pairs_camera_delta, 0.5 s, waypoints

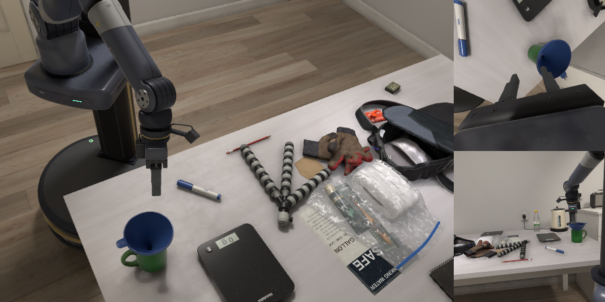R -170 80 972, -7 90 43, 19 44 -88, 48. Camera 964, 7 -67 -74

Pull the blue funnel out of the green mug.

position x=-6 y=+31 z=-9 rotation rx=-2.8 ry=+5.7 rz=+4.1
